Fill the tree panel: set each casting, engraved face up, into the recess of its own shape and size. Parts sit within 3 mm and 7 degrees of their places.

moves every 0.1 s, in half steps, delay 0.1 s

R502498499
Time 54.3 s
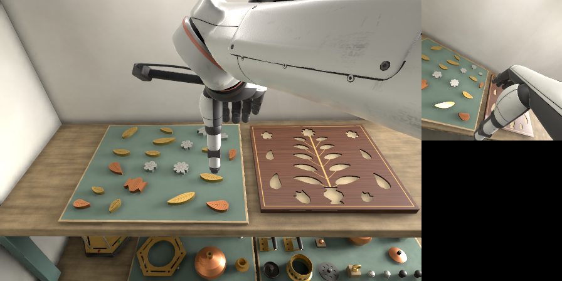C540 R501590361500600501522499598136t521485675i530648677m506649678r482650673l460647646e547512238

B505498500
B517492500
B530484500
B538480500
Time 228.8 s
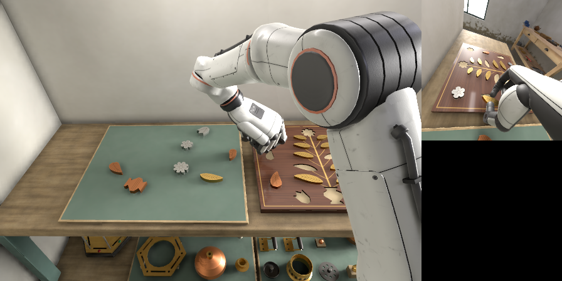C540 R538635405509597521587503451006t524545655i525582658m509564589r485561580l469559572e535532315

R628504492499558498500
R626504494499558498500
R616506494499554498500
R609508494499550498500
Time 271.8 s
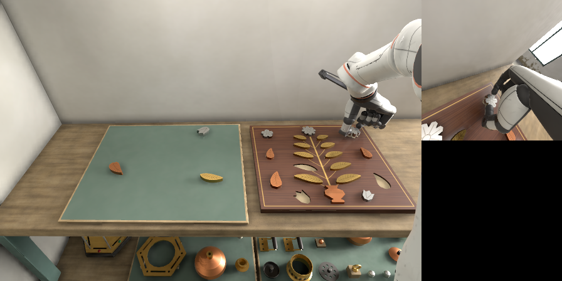C540 R614643429498600501586501550020t524537655i524592657m509564589r486560580l469559573e568532317

R500504497
R500502497
hold
hold
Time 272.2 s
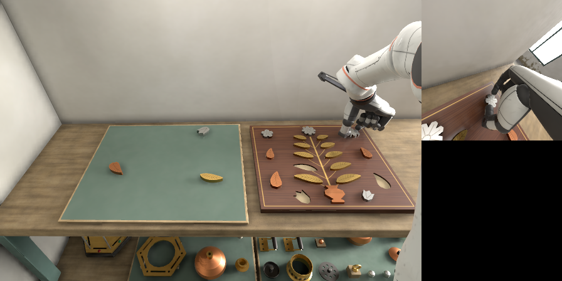C540 R614644429498600501586501550020t524537655i524592657m509564589r486560580l469559573e568532318

hold
R500500497t500509497i501492497
Rt501500500i500499500
Rt500499500i500501500
R500496500t500498500i500502500
R500490500t499497500i499503500
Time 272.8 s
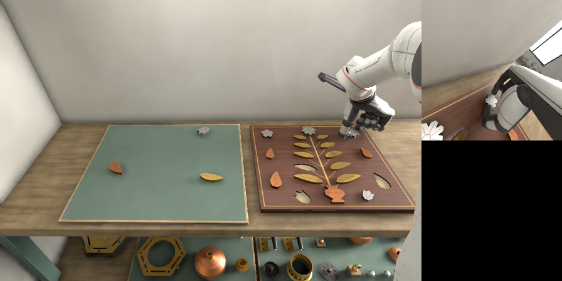C540 R614645428498600501586501550021t524536655i524593657m509564589r486560580l469559573e568532318

R497482500t499495500i499507500m500499505r500499502l500499502
R484476499t499498499i499505499m500498510r500496505l501496504
R461478502t500500499m500497511r500498508l501497507
R419482507503502500500m500499509r500499506l500499504
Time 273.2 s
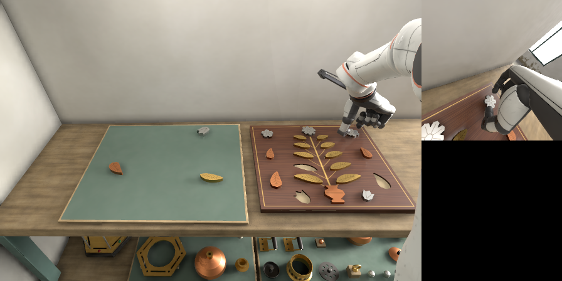C540 R611641429498600501586501550027t523532655i523599657m509562596r486557584l469556576e566531316

R383484512506504501500t500501500m500500506r500500504l500500503
R369486513507504502500m500501504r500500503l501500502
R364486514506506505500r500500503l501500502
R364488514508506507500r500500503l501500502
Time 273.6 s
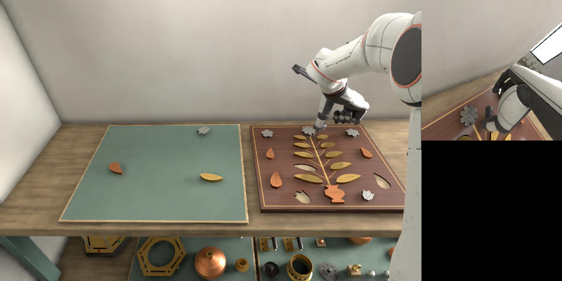C540 R586638432497600505588500548026t523534655i523599656m509562604r486557590l470556580e556529315

R364490514509506505500m500500501r500500503l500500503
R367494514509506505500r500500503
R364494514510508507500l500500502
R370498512510508507500
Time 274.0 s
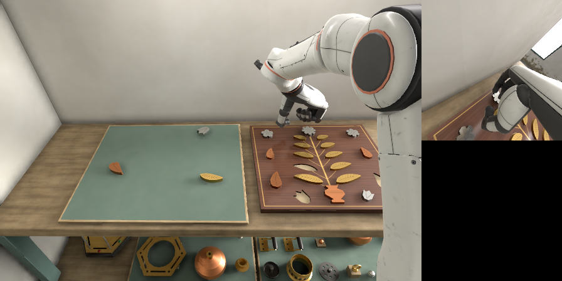C540 R557636436494599513590499543026t523534655i523599656m509562605r486557593l469556584e546531316

R366500512512508509500
R369502513513508507500
R366502512513508507500
R369504510515510506500
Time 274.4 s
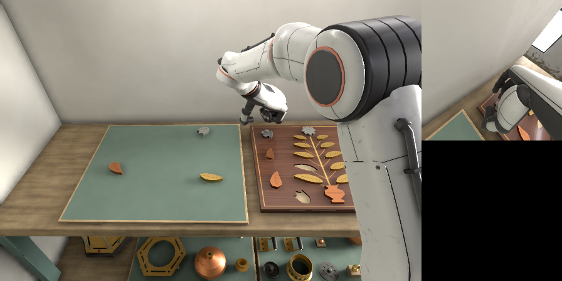C540 R527637440491597523593500537026t523534655i523599656m509562605r486557594l469556584e534536319

R367506511516510508500
R377510511516510508500
R392510510515508506500
R414512506514506505500
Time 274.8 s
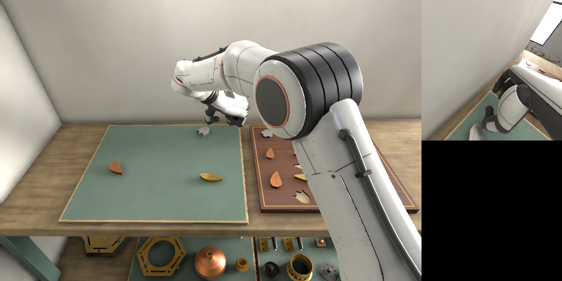C540 R499638443490593534596500529026t523534655i523599656m509562605r486557594l469556584e521545323

R429512506512506506500
R451514505508504504500
R471514502505502504500
R487508500
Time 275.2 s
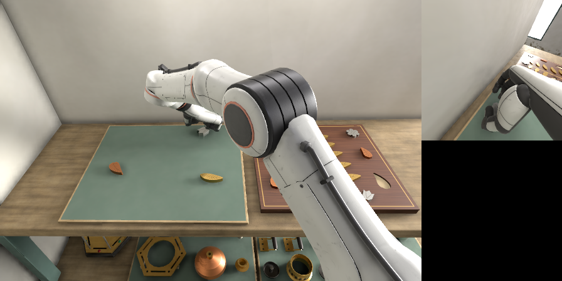C540 R485641445490591541597500524026t523534655i523599656m509562605r486557594l469556584e514552325

R496500498
hold
hold
hold
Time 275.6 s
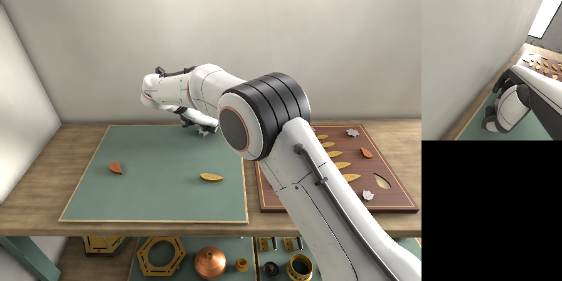C540 R484642445488590542597501524026t523534655i523599656m509562605r486557594l469556584e514552324

hold
hold
R503496498
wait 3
Rt501507500i501495500
R502498499502500499500t501512500i501489500
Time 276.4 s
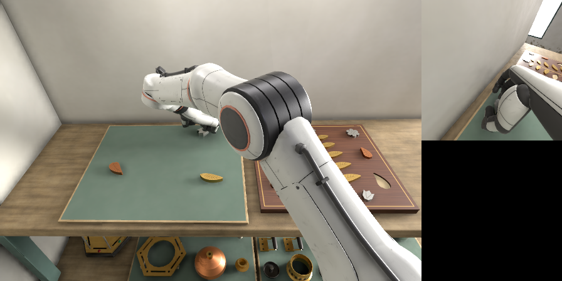C540 R484642445488590542597501524025t523534655i524599656m509562605r486557594l469556584e514552324

Rt501512500i502488501
Rt500508500i501494500
Rt500504500i501495500
Rt500494499i500497499r500500499
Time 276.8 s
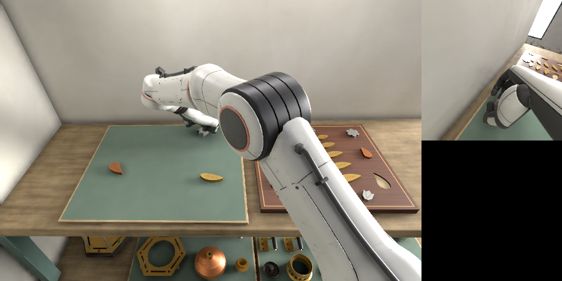C540 R484642445489590542597500524006t524547655i525588657m509562605r486557594l469556584e514552324

Rt500499498i501492497m500500497r500500497l501500498
Rt500501500i500499500m499500500r499500500l501500501
Rt500504500i500498500l501500500
Rt501508498i501495498m500500498r500500498l500501498
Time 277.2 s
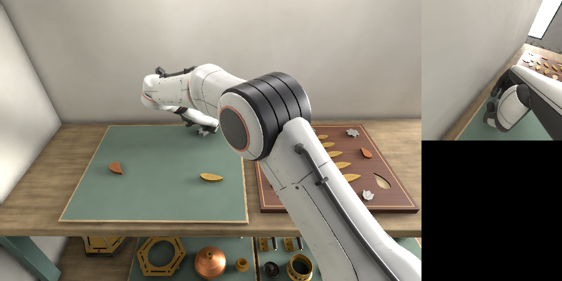C540 R484642445489590542597500524005t525546654i526583656m509562604r486557593l470555584e514552324

Rt500501500i500501500m500500501r500500501l500500501
Rt499500501i499503501r500500501
Rt499498502
hold
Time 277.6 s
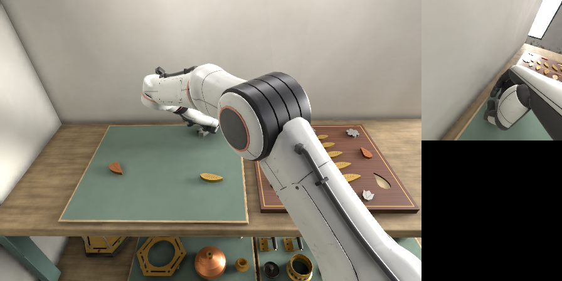C540 R484642445489590542597500524002t524549654i526584656m509562605r486557594l470555585e514552324

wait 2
R500504497
R500516497
R500522497
R502516499
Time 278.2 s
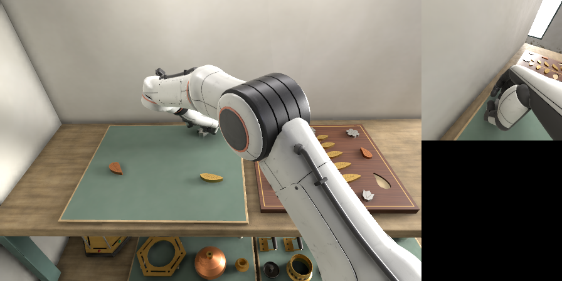C540 R484645445489590542597500524003t524549655i525584656m509562606r486557594l470555585e513553325

R502508496i500500501
R504500489
R506496478i501500500m499500500
R508496471
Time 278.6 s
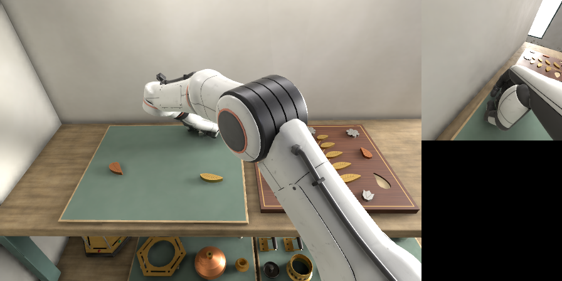C540 R484647444489590543597500524003t524549655i526584657m509562606r486557594l470555585e514552324

R510498467
R510498467
R508498468
R507498477i499500500
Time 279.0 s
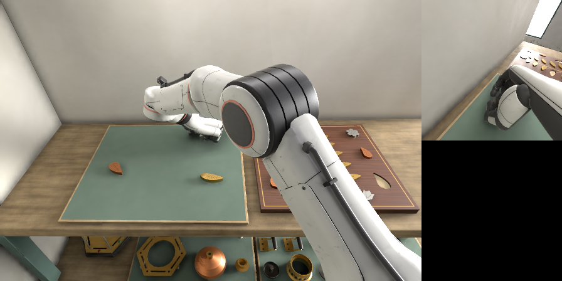C540 R486647437489590543597501525003t524549655i527584657m508562606r486557594l470555585e515546320

R505494486
R502492496
R501484502
R501474502
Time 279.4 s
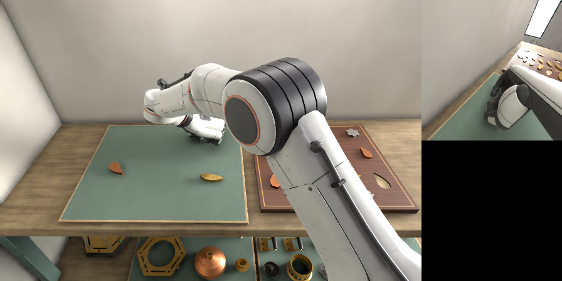C540 R486646435489590543597500524003t524549655i526584657m508562606r486557594l470555585e516545319

R500472500
Ri501500500
hold
hold
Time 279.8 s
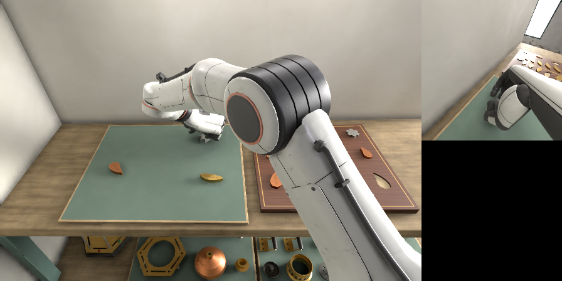C540 R486642436489590542597501524003t524549655i526584657m508562606r486557594l470555585e516544319

hold
hold
R505496494497488500500t500495500i499506500
R507492487493474498500t500489500i499511500
R513490480488458494500t500487501i498512500m501500500
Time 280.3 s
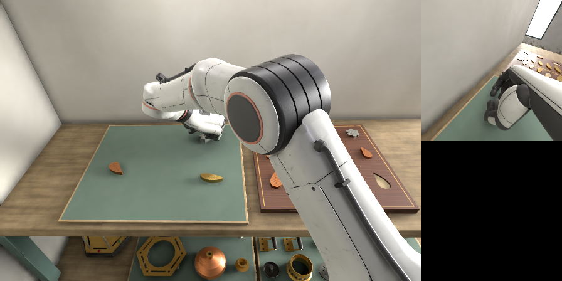C540 R486642435487591540595500530007t524546655i526588657m508562606r486557594l470555585e518541317

R513492475484446492500t500492501
R513494475483440491500t500497500i498503500
R511492479484436489500
R508494481486436488500
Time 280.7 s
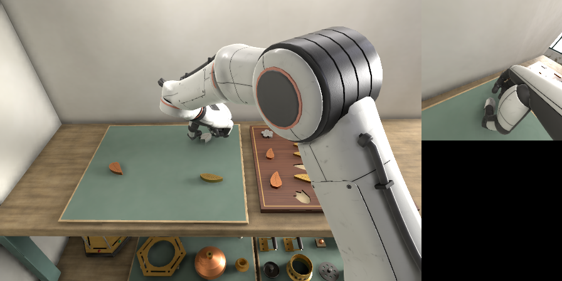C540 R488642429481596522575500566022t524536655i524597657m509562606r486557594l470555585e527532311

R505494484488438484500
R503494488489438483500
R501496492492438483500
R501496494495438484500
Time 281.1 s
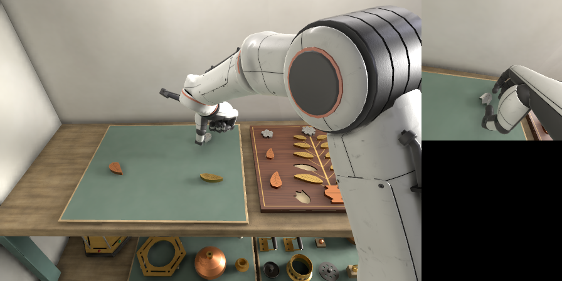C540 R489641426487599505535500594022t524536655i524597657m509562606r486557594l470555585e532528309

R498496494498440484500
R498496497499444486500
R496498498501446484500
R496500501502450486500
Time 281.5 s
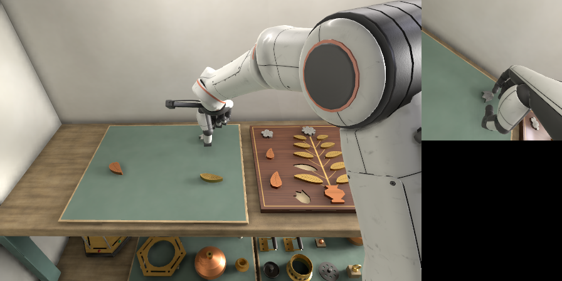C540 R489641425500600500491500600022t524536655i524597657m509562606r486557594l470555585e535528309

R497500502503452488500
R495500504504454489500
R495500504505456491500
R495502504505460491500
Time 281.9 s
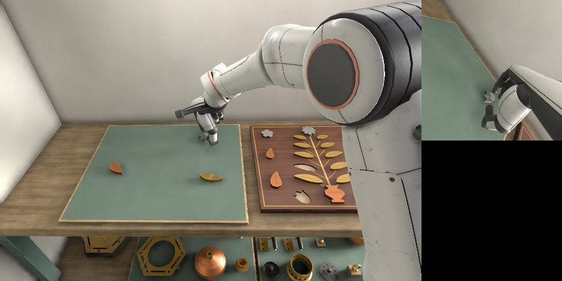C540 R489641426510599505456500590022t524536655i524597657m509562606r486557594l470555585e536529311

R495502504505466494500
R495502504505470496500
R497502502505476496500
R498502501503482498500
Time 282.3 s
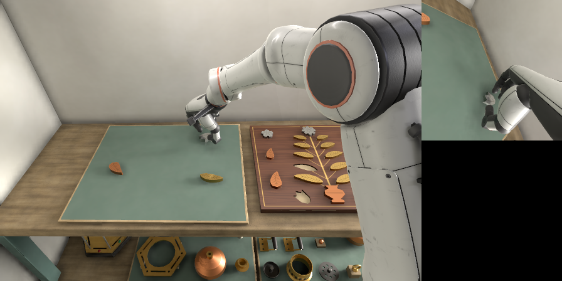C540 R488642428514598513435500576022t524536655i524597657m509562606r486557594l470555585e537530313

R498502501502488499500
hold
hold
hold
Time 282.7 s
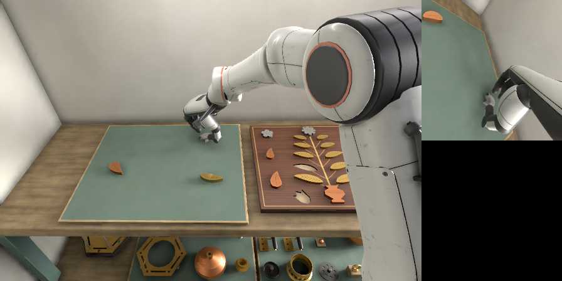C540 R487643428515598515430500571022t524536655i524597657m509562606r486557594l470555585e537530314

hold
hold
R500502503500504500500
R498508504501508502500
R497512502
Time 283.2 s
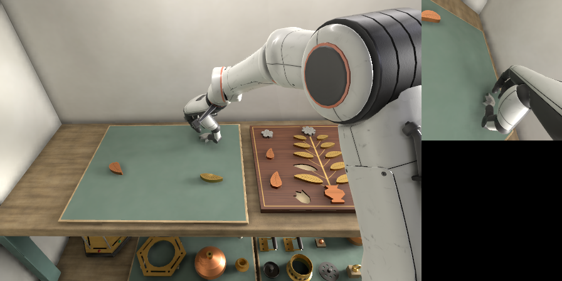C540 R487644429514598514432499573022t524536655i524597657m509562606r486557594l470555585e536531314

R500510500500502500500
R502506499
hold
hold
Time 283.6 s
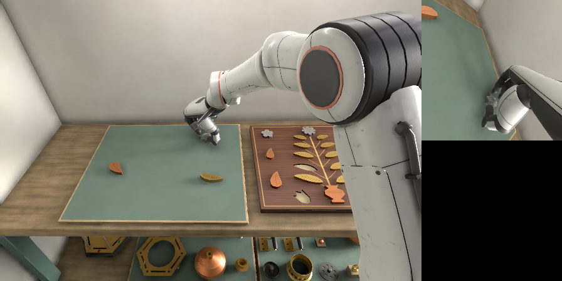C540 R487646429515598514432500574022t524536655i524597657m509562606r486557594l470555585e536532315

hold
Rt500508500i500495500
hold
R502500499i500495500
Rt500496500i501495500
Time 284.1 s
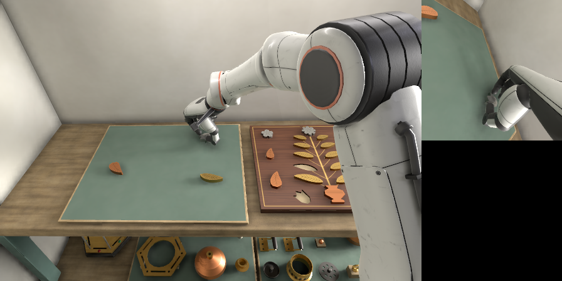C540 R487646429515598514432500574013t524543655i524593657m509562606r486557594l470555585e536532315

Ri501495500
Rt500499499i500497499m500500499r500500499l500500499
Rt500503498i500498498m500500497r500500497l501500497
Rt501506498i501496498m500500496r500500496
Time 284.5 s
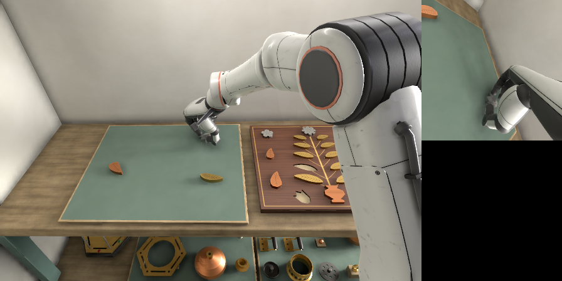C540 R487646429515598514432500574014t524540654i525589656m509562604r486557593l470555584e536532315

Rm500500496r500501496l501501497
R500496497m500500496r500501497l500501497
R500492497m500500496r500501497l500501497
R500486497r500501497
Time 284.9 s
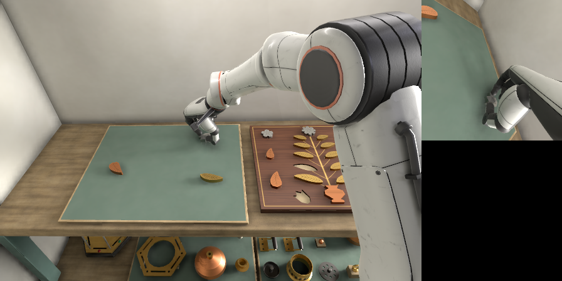C540 R487646429515598514432500574012t525542654i525588656m509562599r486558588l470557580e536532315

R502476499t500504499i500496499l500500498
R502468499t500505499i500495499m500501498r500501498
R502476499t500506498i500494498m500501497r500501497l500501498
Rt500507498i501493498m500501497l501501498
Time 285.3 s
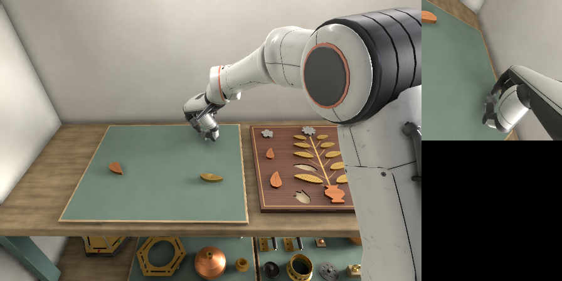C540 R487641429515598514432499574012t525542655i525588657m509563596r486559585l469557577e536530313

Rt500508498i501492497m500500497r499501497l501501498
Rt500509497
R506494498500502500500t501510497i502491496
R526490500500506500500t501510496i502490496
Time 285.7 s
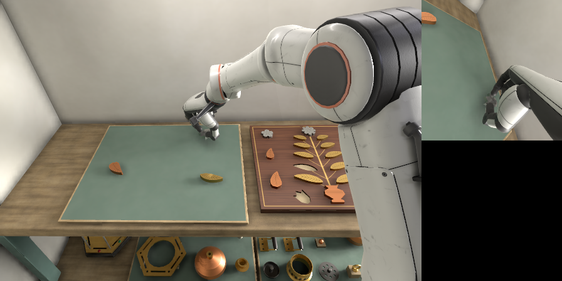C540 R487641429515598514433500574012t524542655i525588657m509563593r485560583l469558575e536530313

R547484499501514502500t501511496i502490495m500500501
R570482489501526502500i502489495
R580482476498534501500t501512495m500501500
R574484471498534501500t501513495i502488494m500500499
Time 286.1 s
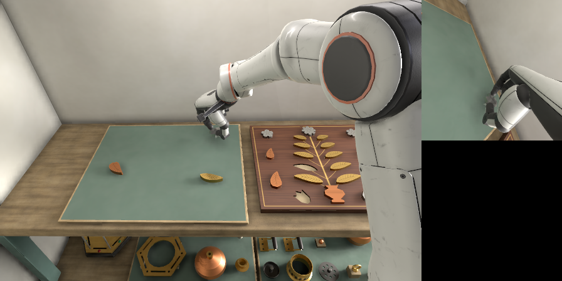C540 R501638427515598511447499585012t524542655i525588657m509563594r485560583l469558575e541525308

R557486469499532498500
R550488464499530498500t501514494i502487493m500500499r500501499l500500499
R549488462499530498500
R550490459497532500500t501515494i502486493m500501498r500501498l500501498
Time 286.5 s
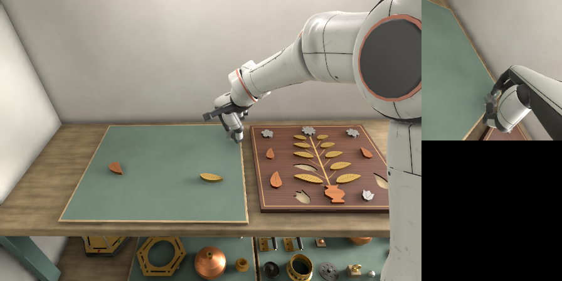C540 R512636420516599507468499595012t524542656i525588657m509563592r486560582l469558575e544521300

R552490453497536500500
R559492442500544500500t502517493i503485493m500500498r500500498
R565494430500552500500
R571496418500558500500
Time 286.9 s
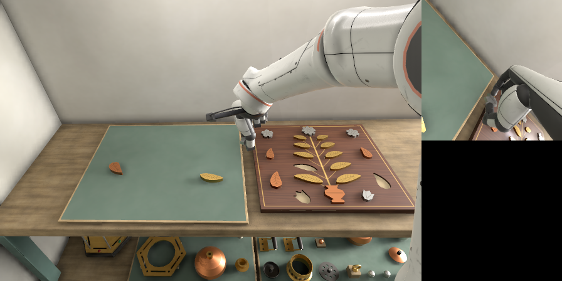C540 R525635407514599501500499600012t525542656i526588657m509563590r486560580l469559573e547516290

R573498411498560501500
R574500405498562501500
R571502405500562500500
R566504406499560498500
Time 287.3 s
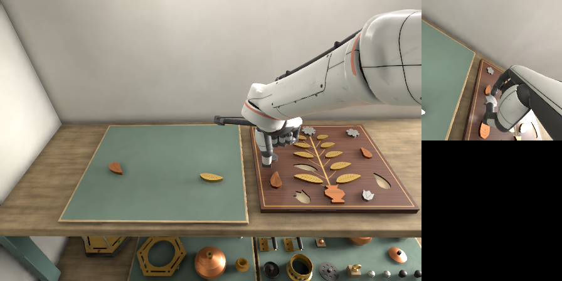C540 R540636387510599496544499590012t525542656i526588657m509563590r486560580l469559573e551513277

R558506415497554500500
R551508423497548500500
R543510434497542500500
R533512447499534498500
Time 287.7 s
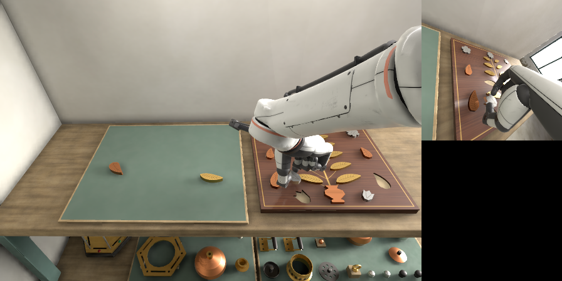C540 R551637370506600494573500568012t525542656i526588657m509563590r486560580l469559573e553512270

R525512458499526498500
R517512469497516500500
R511514481497510500500
R505510491
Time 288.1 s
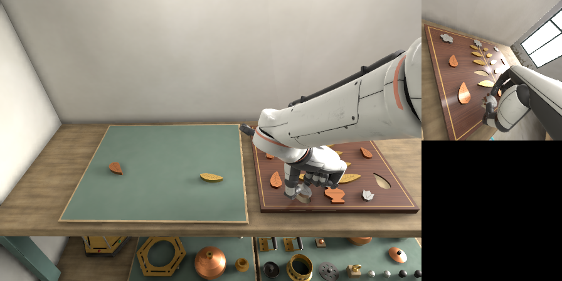C540 R554641364505600493582500557012t525542656i526588657m509563590r486560580l469559573e553512269

R502502496499502498500
hold
hold
hold
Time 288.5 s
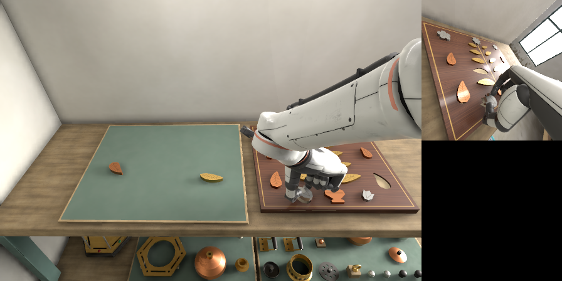C540 R555641363506600492583499556012t525542656i526588657m509563590r486560580l469559573e553512270

hold
hold
R500500500
hold
R500500500
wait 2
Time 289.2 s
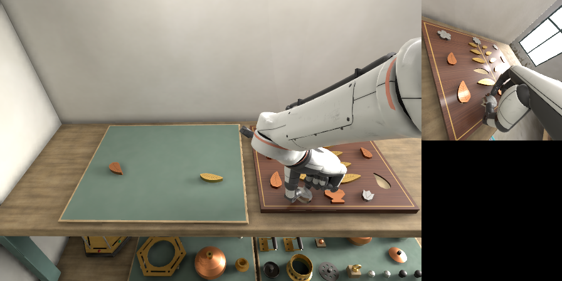C540 R554641363506600492583500556012t525542656i526588657m509563590r486560580l469559573e553512270

R502504499500502500500
R503512498500506500500
R503514498
R502510499
R502506499
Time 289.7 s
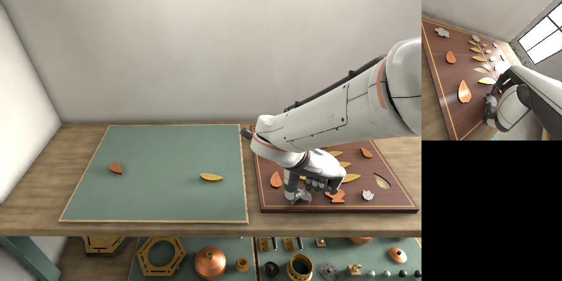C540 R555644363506600492584500554012t525542656i526588657m509563590r486560580l469559573e552512273

R502506499
hold
hold
hold
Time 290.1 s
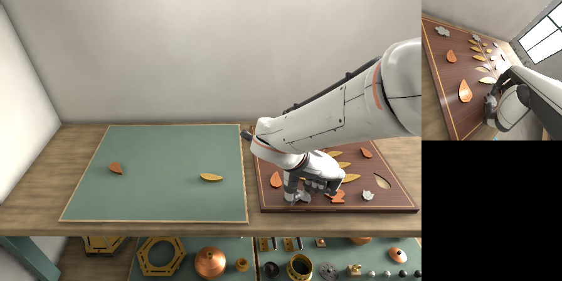C540 R555645363506600492584499554012t525542656i526588657m509563590r486560580l469559573e552512273

R502500499
R503498500
R503500500
R500502500
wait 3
R500504500t501508497i501492497
Rt500499500i500499500
Ri500501500
Rt500498500i500502500
R502494499t500497500i500503500
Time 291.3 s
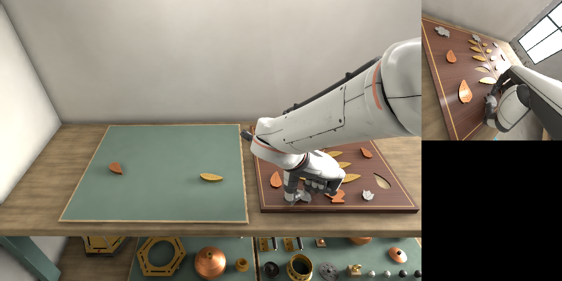C540 R555645363506600492584499554013t524541655i526588657m509563590r486560580l469559573e551512274

R499482498t500497500i500503500
R485476504501494502500t500497500i499505500m500499506r500499502l500499502
R465480510501488502500t500499499m500499508r501495505l501496505
R432484520502476503500t500500499i499502499m500500509r500498509l502496505
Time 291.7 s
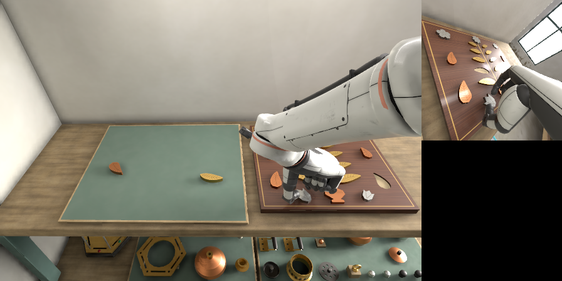C540 R552642364505600493583500557018t524538655i525593657m509562593r486560582l468558574e552512271

R396486529504466505500m500500508r500500506l502497505
R382490533504462505500t500501500m500499507r500499505l500501505
R377494534505460506500r500500503l500501505
R380496534503460508500m500500502r500500503l500501504
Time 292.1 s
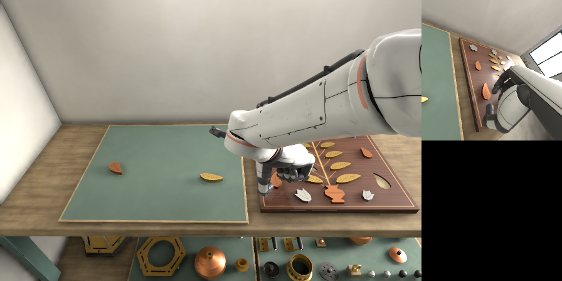C540 R530639371505600496566499575018t524539655i525594656m509562604r486557590l469555581e548512274

R382498533502460509500r500500503
R389504533502462509500r500500502
R402508527503466508500
R421510523503472508500
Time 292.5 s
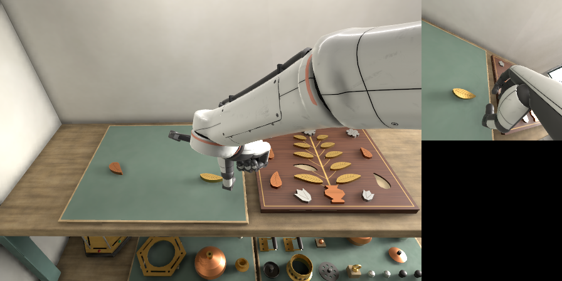C540 R505640378503600499542500591018t524539655i525594656m509562605r486557593l469556584e542514280

R438512518502478509500
R457514513502484506500
R473516508501490504500
R488510504
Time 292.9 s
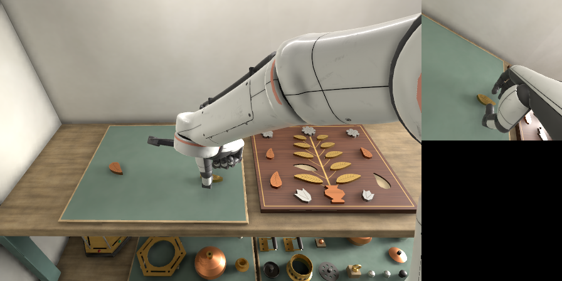C540 R492643382500600500528500596018t524539655i525594656m509562605r486557593l469556584e538516284

hold
hold
hold
hold
